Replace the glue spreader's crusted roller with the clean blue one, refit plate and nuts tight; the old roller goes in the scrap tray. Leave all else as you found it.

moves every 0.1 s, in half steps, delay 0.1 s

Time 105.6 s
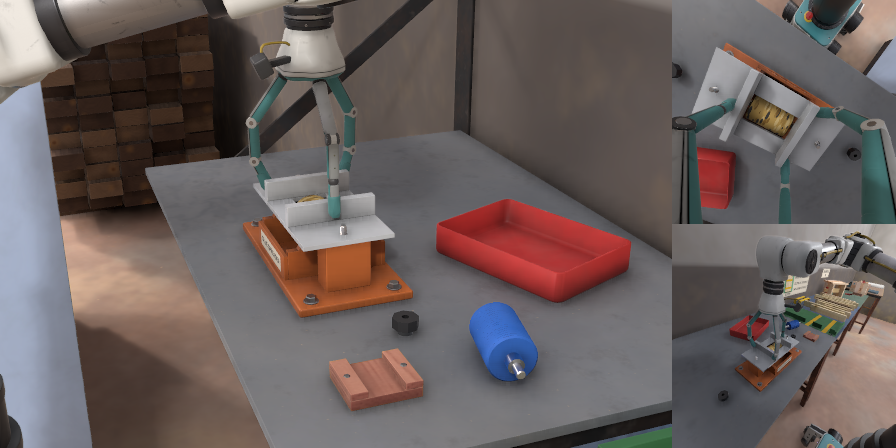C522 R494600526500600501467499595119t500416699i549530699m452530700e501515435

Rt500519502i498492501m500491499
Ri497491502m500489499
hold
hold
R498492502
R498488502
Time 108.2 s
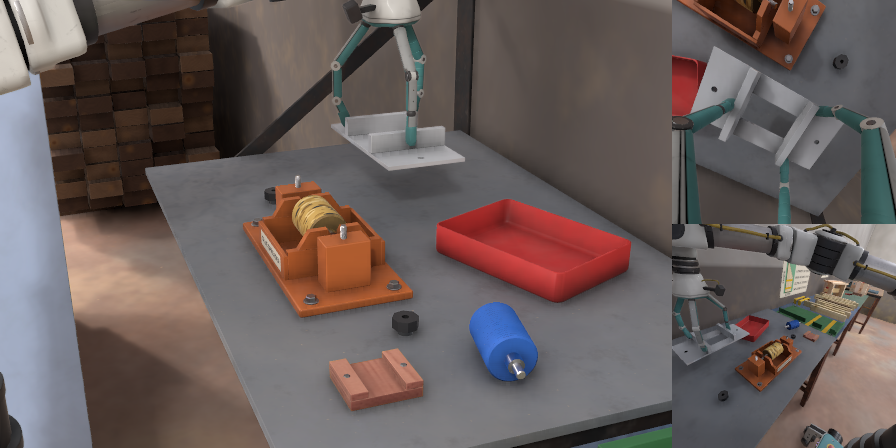C522 R520598575499600500467500594118t500416698i550527699m453528700e488525488

R498590500e503550506
R496574498
R498554498
R498536498
R498520498
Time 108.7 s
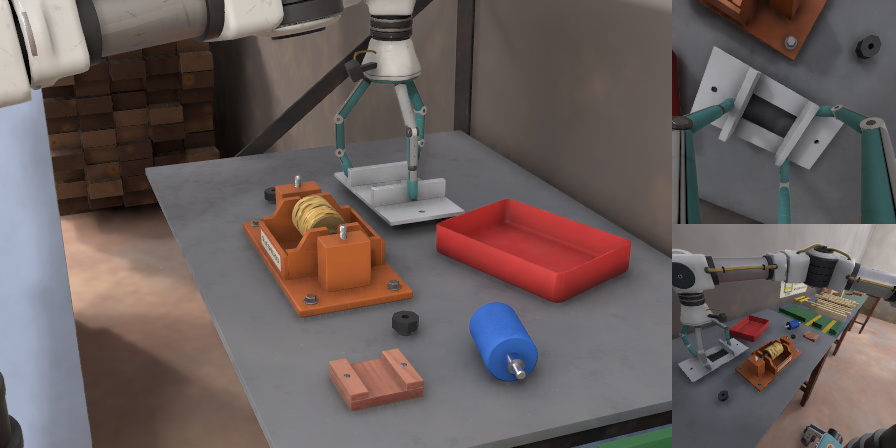C522 R521616575499600500467499595118t500416698i550527699m453528700e489533488

hold
R496498498
hold
hold
Rt500496501i497502501m498500500
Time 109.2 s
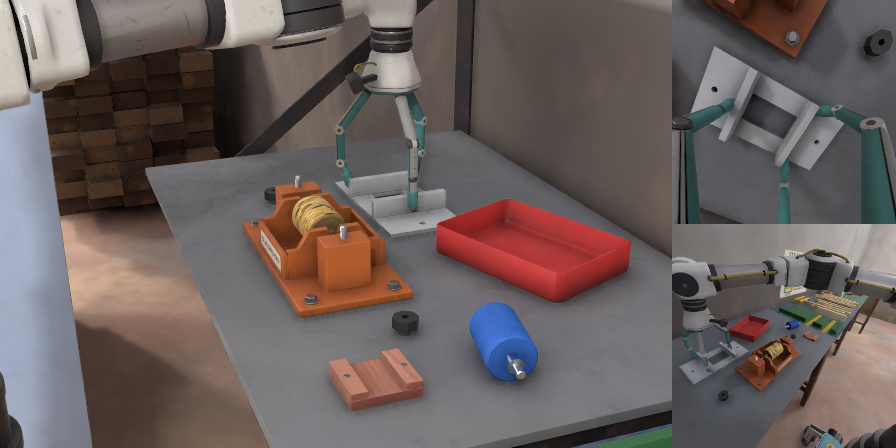C522 R521618575500600501467499595118t500416698i550527699m453528699e490534488

Rt500500503i496503501m497500500
Rt500505504i494503502m496499500
Rt500504504
Rt500500502i500498500m499498500
Rt500493500i503494499m502497500
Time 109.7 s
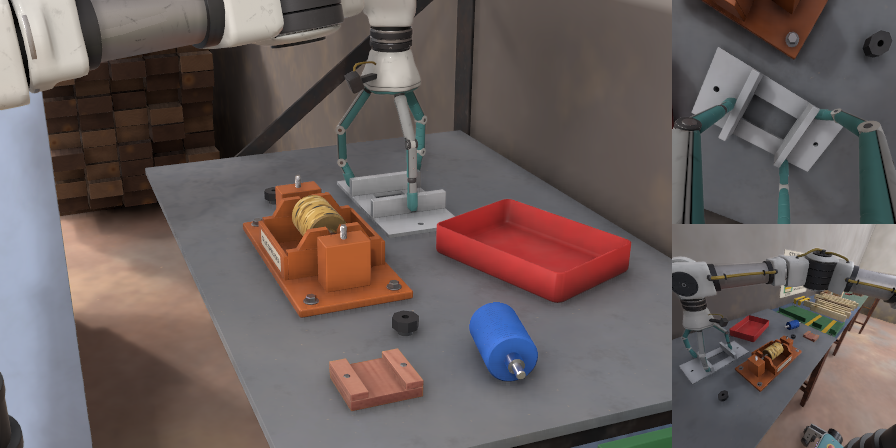C522 R521617575500600500467500594120t500414701i545531701m449529700e489534488

Rt500483495i506492497m505496500
hold
R498500500t500489496i501502500m501501500
Ri498504501
Rt500501500
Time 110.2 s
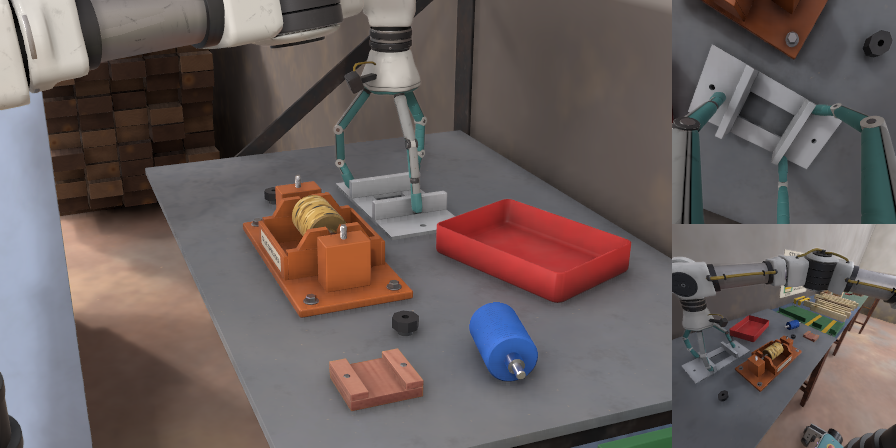C522 R521618575500600500467500595130t500396697i550526699m453526700e489534489

Rt500504501m499501500
Rt500505502
hold
Rt500502501
hold
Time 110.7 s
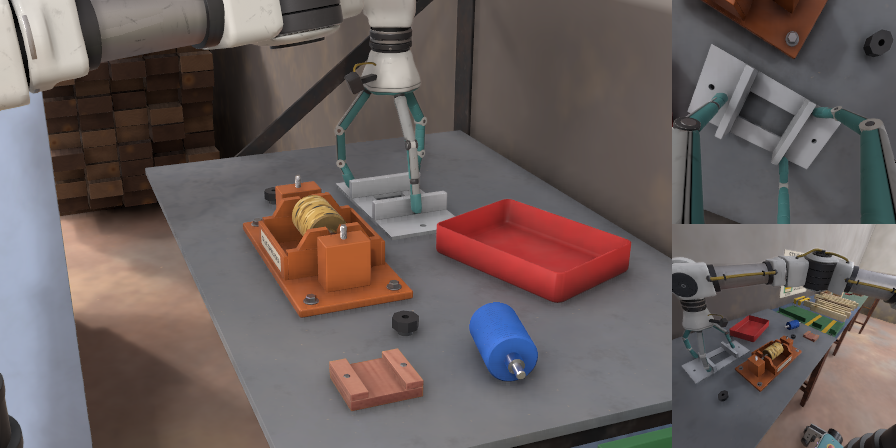C522 R521618575500600500467500595127t500401698i548528699m452527700e489534489

R498498498
hold
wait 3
R496484504
R495466506
R493438507
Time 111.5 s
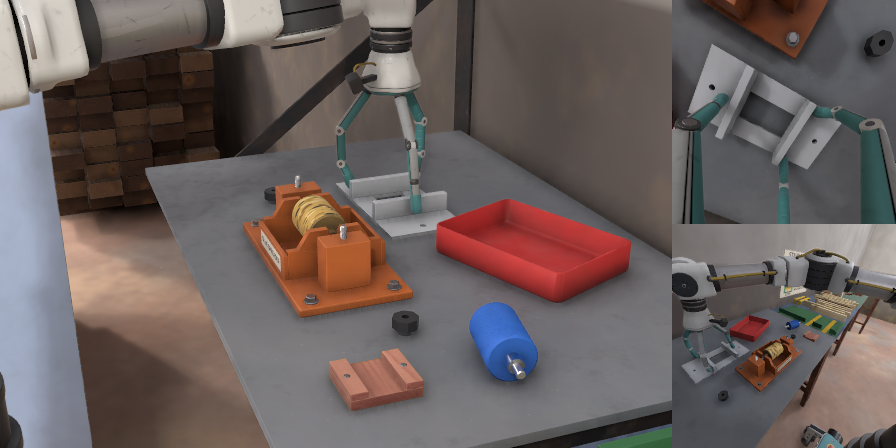C522 R521617575500600500467500595127t500401698i548528699m452527700e489533489

R494418503500496500500e491458505
R493408491500482500500
R486408479500464500500
R476424456500446500500
R464444433500436500500
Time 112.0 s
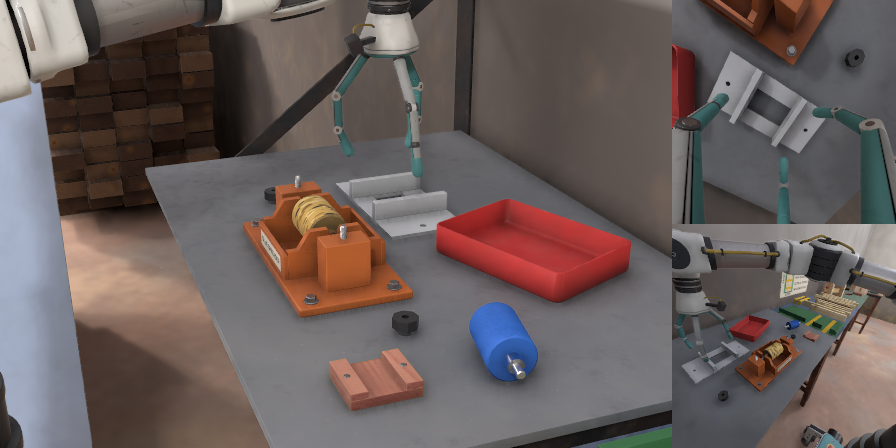C522 R519601574500600500457500590127t500401698i548528699m452527700e490524485

R452466407500432500500e548472390
R444484389500430500500e547476376
R436494380500430500500e542482369
R435496376498430500500e534490370
R433498376498430502500e527498376
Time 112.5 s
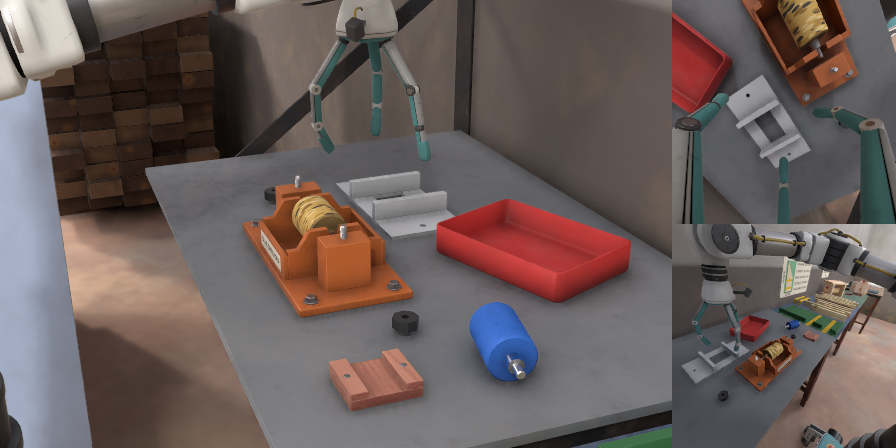C522 R510596554501600501420500560127t500401698i548528699m452527700e499518459

R435498378498428502500e519498377
R436500382498428502500
R440498390498428502500
R446498403498430502500
R453500418498430502500
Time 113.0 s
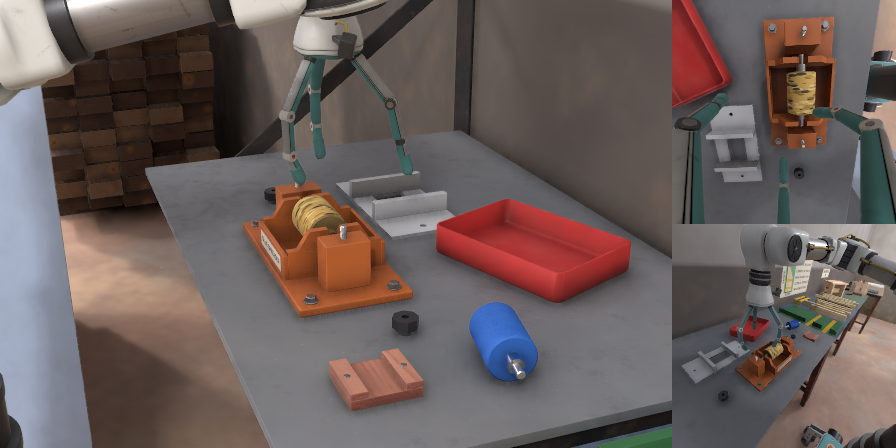C522 R497595530501600501401500513127t500401698i548528699m452527700e502518436

R464500435498430502500
R470500451498434500500
R481498470498452500500e499504470
hold
hold
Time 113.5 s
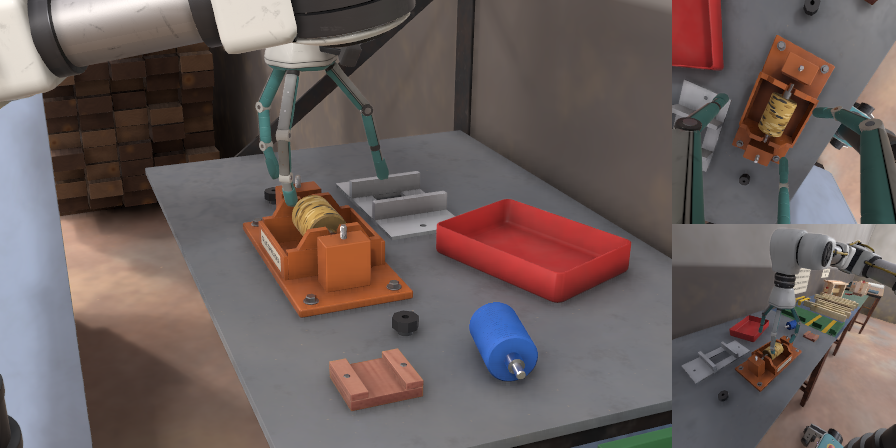C522 R491596518500600500405500470127t500401698i548528699m452527700e502520427

hold
R498498502500500500500
hold
Rt500509501i480489500m521489500
Rt500515503
Rt500516503i481489500m520489500
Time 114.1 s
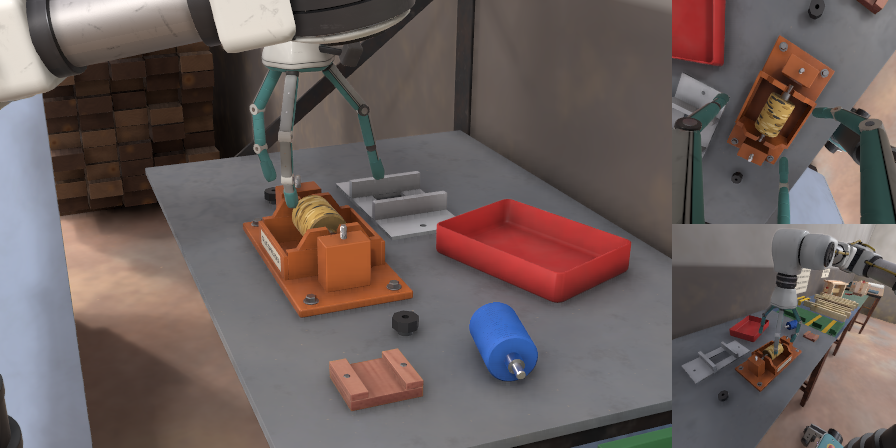C522 R491596517500600500405500468109t500407699i539523700m462522700e502520427

Rt500516502i491495500
Rt500513501
Rt500512500
Rt500511499
Rt500511499
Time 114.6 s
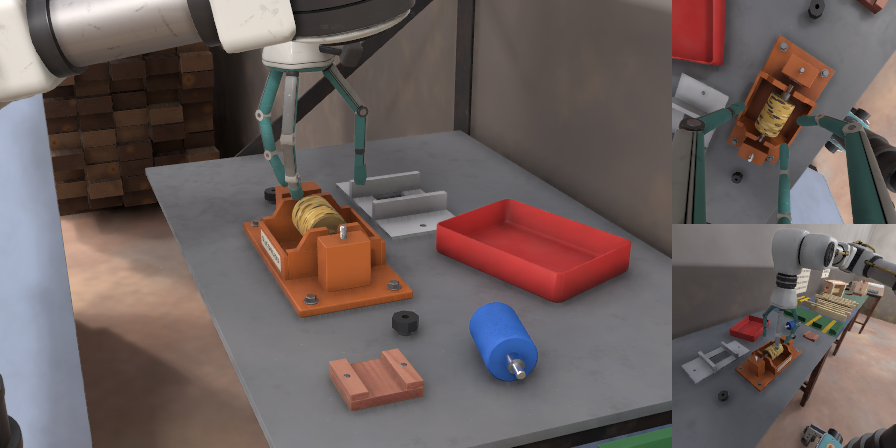C522 R491596518500600500405500468072t500430702i525515699m475515700e502520427

Rt500511498
Rt500508498
hold
hold
hold
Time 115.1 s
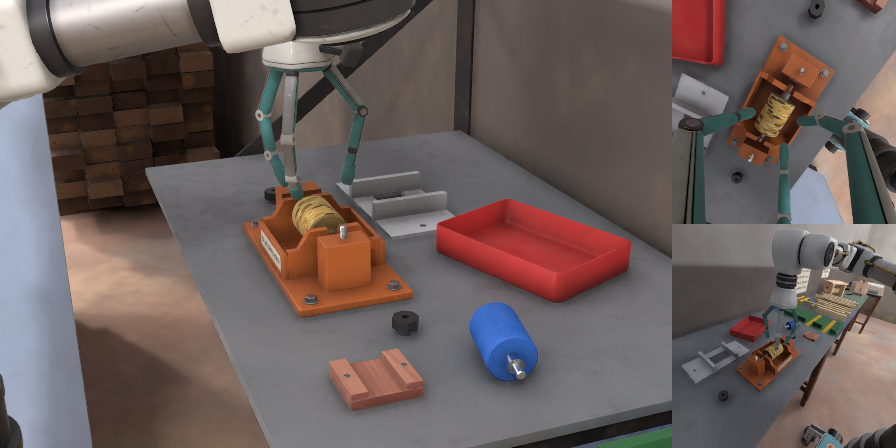C522 R491596518500600500405500468063t500444699i525515699m475515700e502520427

hold
hold
hold
R498498504
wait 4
R498514502
R498530502
R498554500
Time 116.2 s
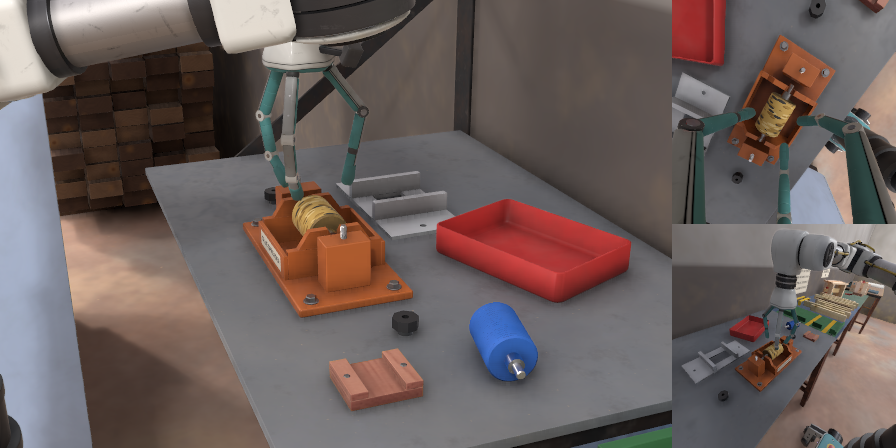C522 R491598518500600500405500468063t500444699i525515699m475515700e502521427

R498570502
R502576502
R506570503
R510554505e504532500
R512538505e502520500
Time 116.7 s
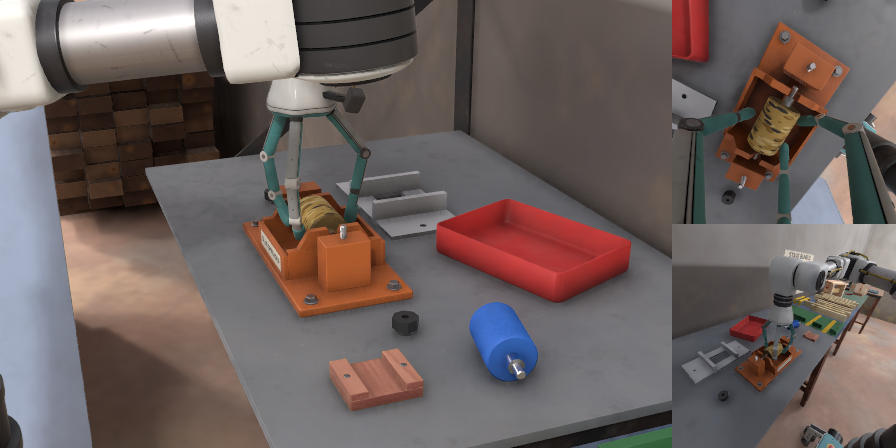C522 R492611518500600500405500468063t500444699i525515699m475515700e504530428

R510520505
hold
R502502502i502497500
Ri504494500m499497499
Ri506492500m497495499
Ri508491500m496494499
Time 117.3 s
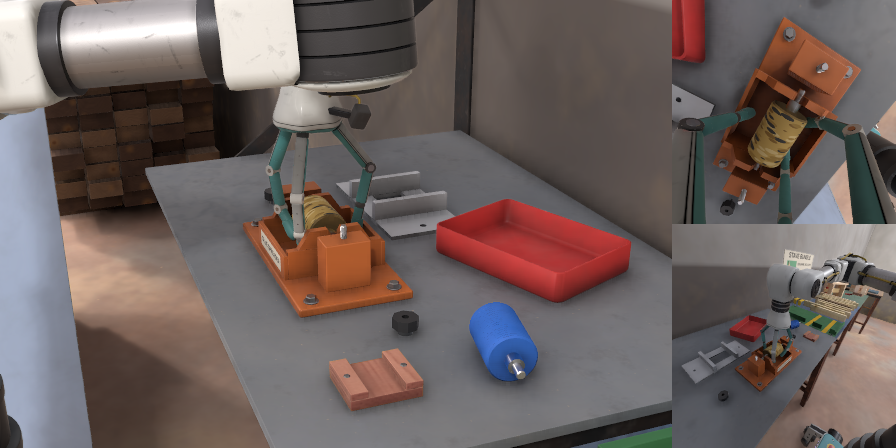C522 R493614519500600500405500468061t500444699i523516699m477516699e504531428

Rt500522500i493485500m510487500
Rt500521500i492486500m511488500
Rt500520500i493489500m510489500
Rt500517500i495491499m508491499
Rt500518500i496491499m506491499
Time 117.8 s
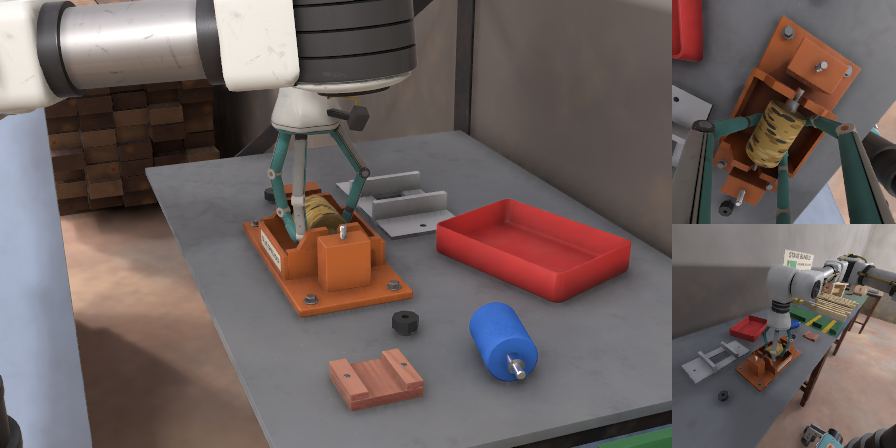C522 R493615518500600500405500468044t500463700i522511701m479511701e504531428

Rt500519499i497490499m505491498
Rt500517498
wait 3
R498492502
R498488502
R500482502
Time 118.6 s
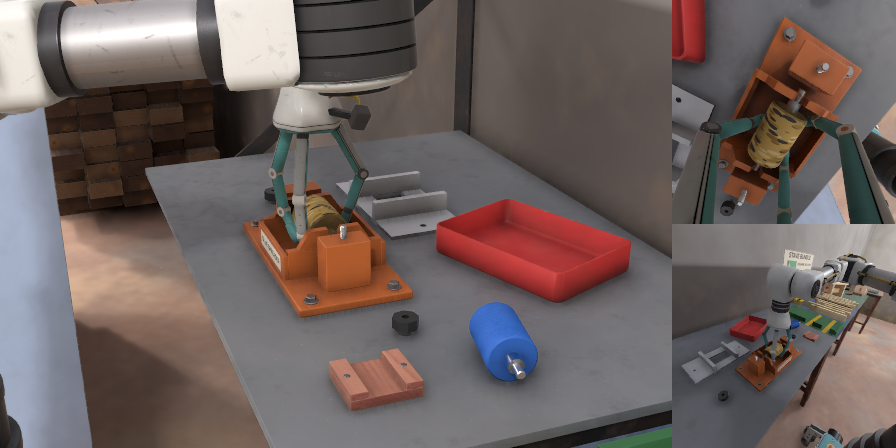C522 R493614519500600500405500468044t500466702i522513702m479513702e504531428

R500474502
R500464502
R498456502
R500442502
R500430500
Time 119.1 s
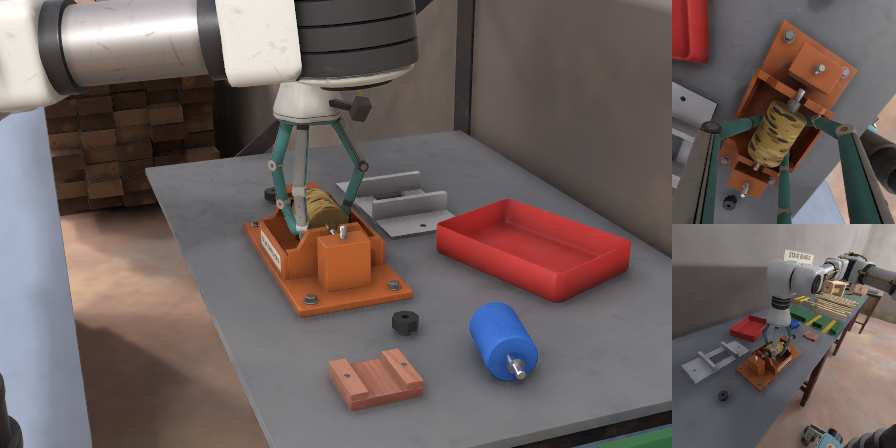C522 R493610519500600500405500468044t500466702i523513703m479513702e504528428

R508414499500496500500
R520416500500494500500
R548438498500492500500m504489498e495474493
R577458497500490500500e496486496
R605478495498490500500e499498492
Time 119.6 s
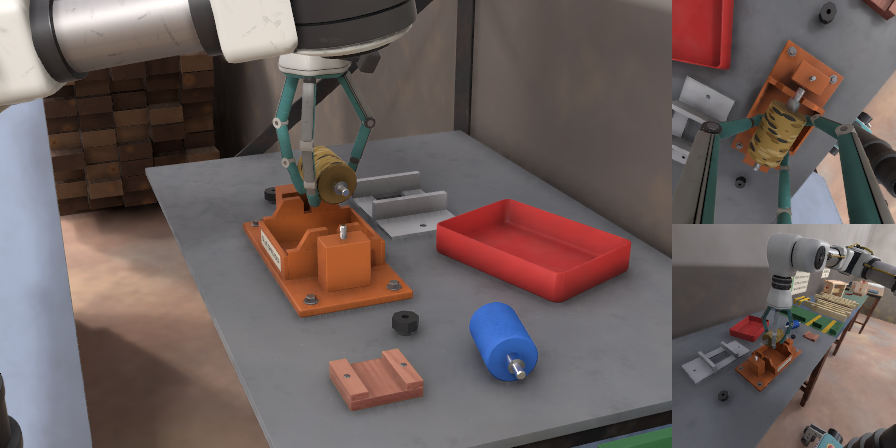C522 R498596518500600500406500465044t500465702i523512703m479513702e502521426

R623488493500490500500e502510502
R633494494500490498500e503514506
R639496492500490498500e505514516
R639496492500492498500e506514527
R639496492500492498500e505510535
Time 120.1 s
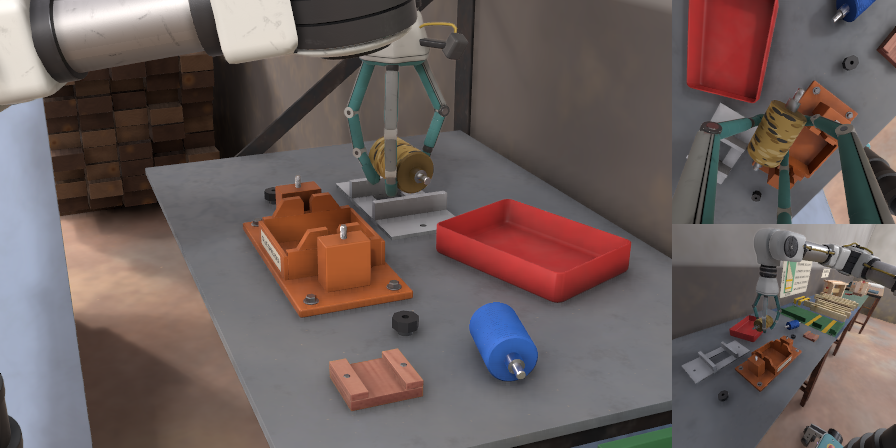C522 R524594517499600500409499458044t500465702i523512703m479513702e503523428

R635496494500492498500
R631496494500490496500
R619502493500490496500
R601512495500490496500
R575530497500490498500
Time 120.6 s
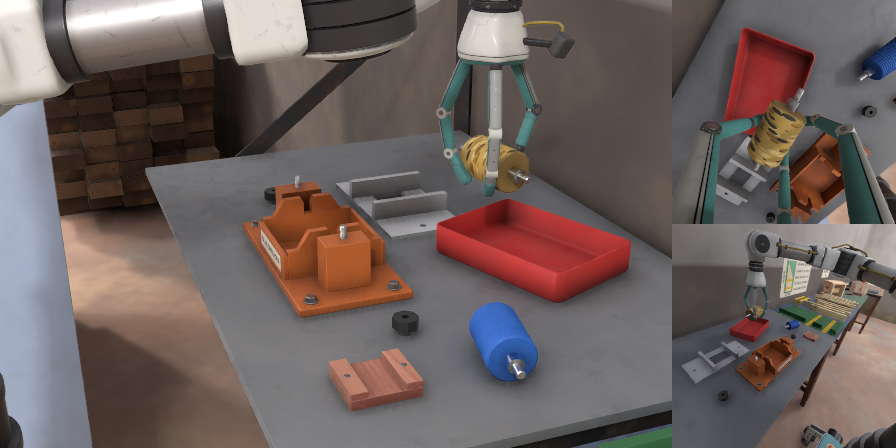C522 R551595516499600500412499452043t500465702i523512703m479513702e504526438

R546542498500490498500
R522550500500490498500e503528516
R508546501500492498500e501522508
R500530500
R496514502500498498500
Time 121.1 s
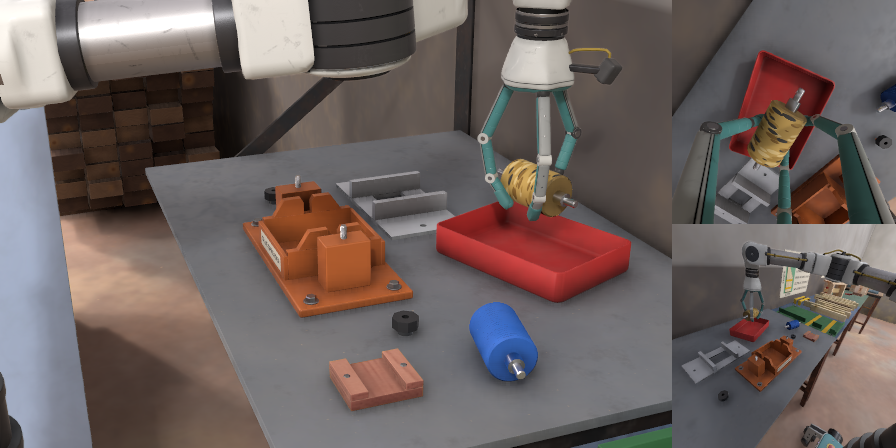C522 R560604515499600500415499447043t500465702i523512703m479513702e504531441

hold
hold
hold
hold
R498506502
R496520502
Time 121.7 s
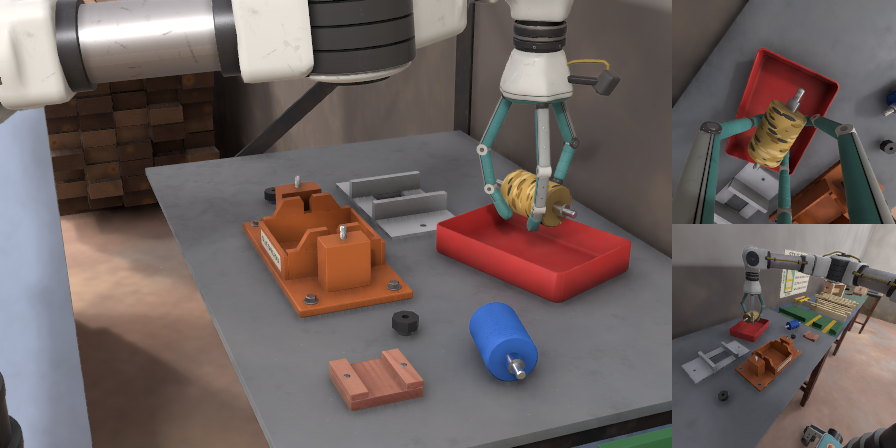C522 R560606515500600500416500446043t500465702i523512703m479513702e504531441

R496538500
R494548499
R494550499
R494544499
R494532501
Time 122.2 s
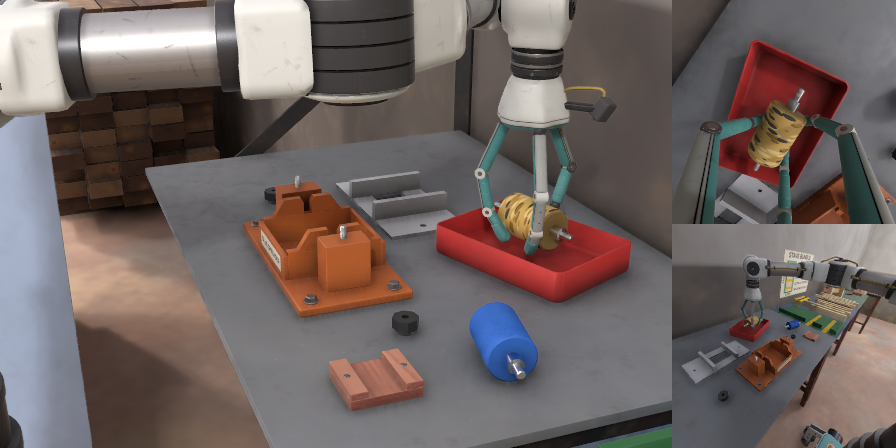C522 R560615515500600500416500446043t500465702i523512703m479513702e504537441

R496524502
hold
hold
hold
hold
Rt500484501i507504500m490506500
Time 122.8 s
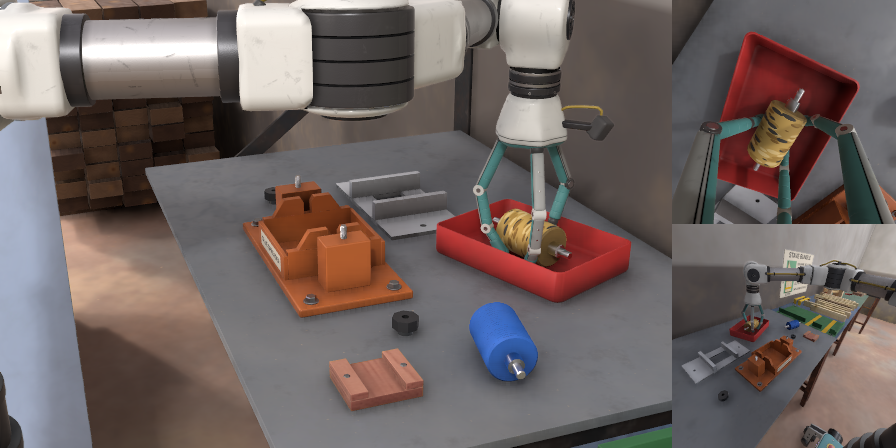C522 R559619515500600500416500446043t500465702i523512703m479513702e504539441

Rt500482501i510506500
Rt500482501i511506500m490506500
R496498500t500488499i504503500
Rt500494497i498500498m500499498
Rt500497497m502498498
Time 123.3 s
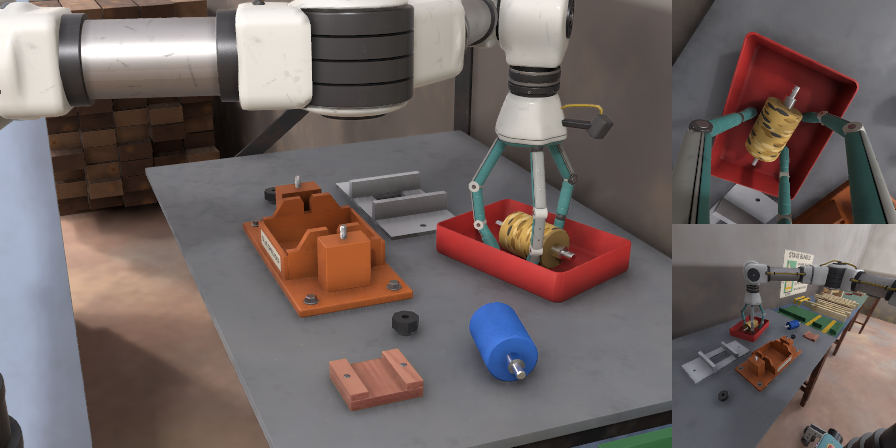C522 R559619515500600500416500446073t500443702i532517702m469518701e504539440

Rt500502498i497499498
Rt500503499
Ri500500499
hold
Rt500501500
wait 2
R496482500
R494464499e500480500
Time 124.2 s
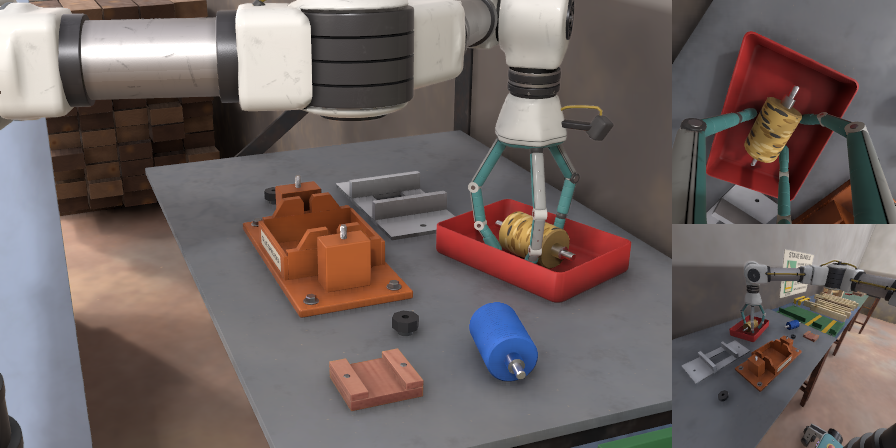C522 R559618515500600500416500446067t500446700i529516700m471517700e504539440

R494440497e500468498
R493426491e501460494
R486428473500506500500
R478440450500512500500
R469460419500518500500
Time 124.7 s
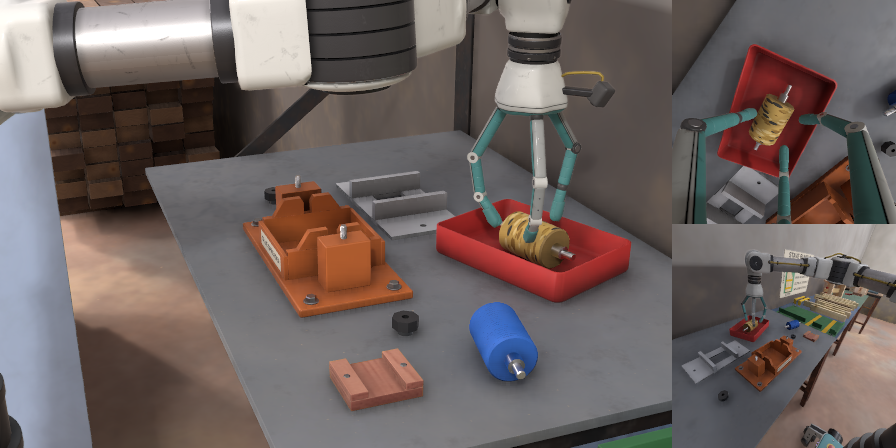C522 R558606511500600500414500448067t500446700i529516700m471517700e504531435

R461476394500522500500
R455490377500522502500e480494370
R451496369500524502500e474496369
R452498367498524502500e462496366
R452498367498524502500e455502370
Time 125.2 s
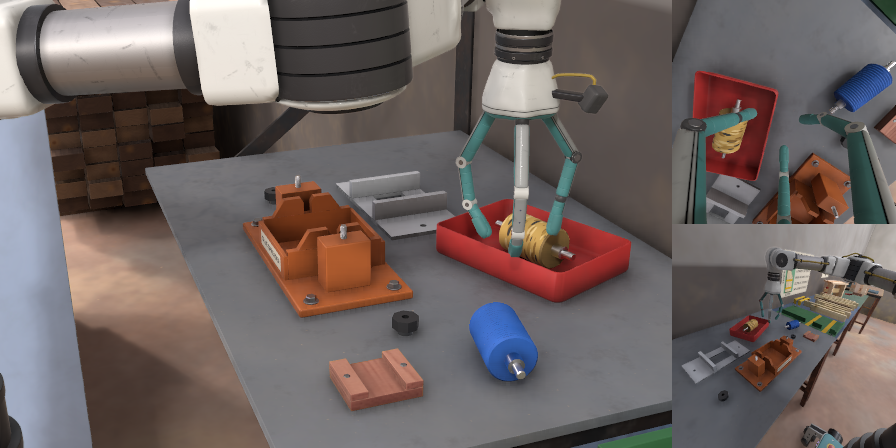C522 R550604487500600501407501463067t500446700i529516700m471517700e500529409

R453498371498524502500e451506377
R455498377500524502500e448504387
R457498392500524502500
R464496406500524500500
R470496427498522500500
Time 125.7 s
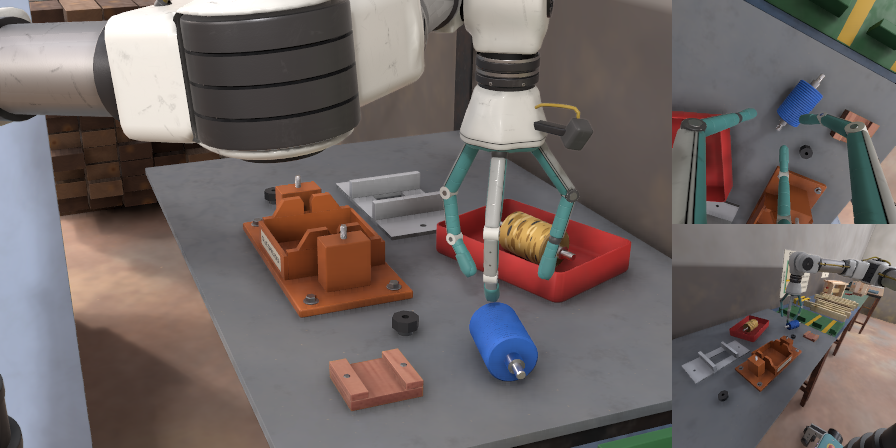C522 R541604463500600501402500479067t500446700i529516700m471517700e490530386

R477496444498522500500
R485498467
hold
hold
hold
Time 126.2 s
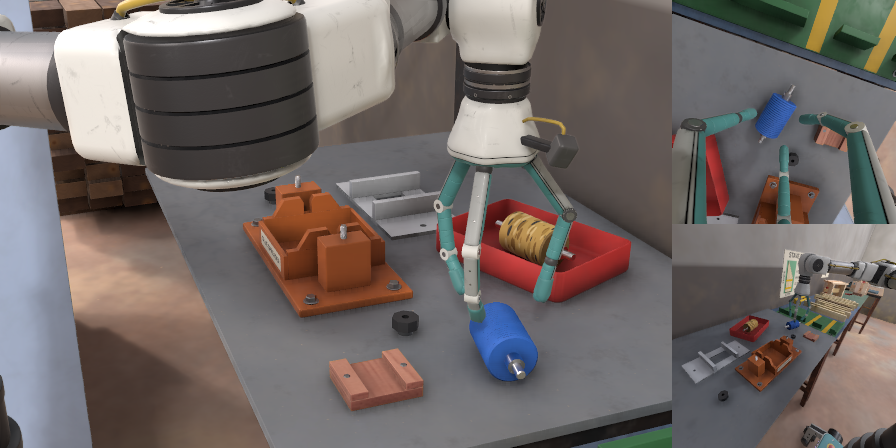C522 R539604455500600500401500489067t500446700i529516700m471517700e486531379

hold
R498508502500502500500
R500522502
R500542502
R500554502500502500500
R498558502
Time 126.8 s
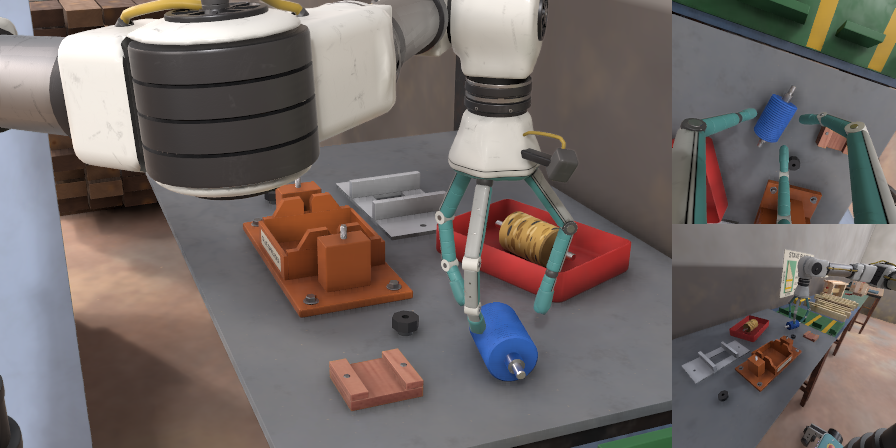C522 R539609455500600500401500490067t500446700i529516700m471517700e486533380

R498554502e502520502
R500542502
R504530502
hold
hold
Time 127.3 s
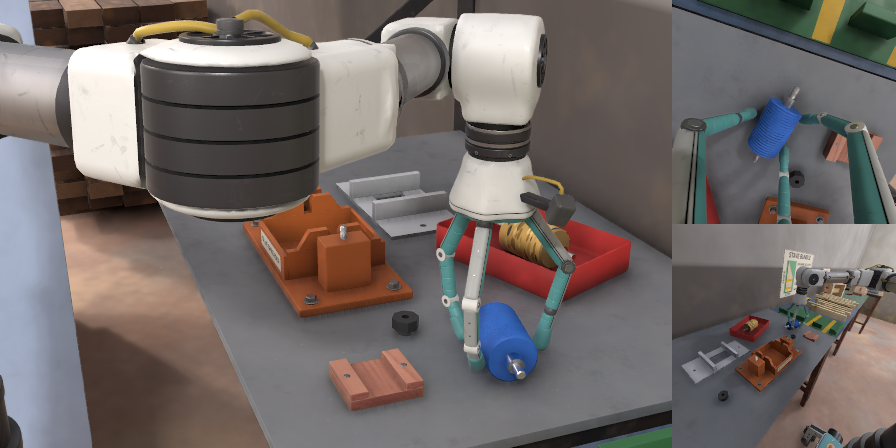C522 R540618455500600500400500490067t500446700i529516700m471517700e487536380

hold
hold
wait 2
Rt500515500
R498498502t500514500
Rt500513500
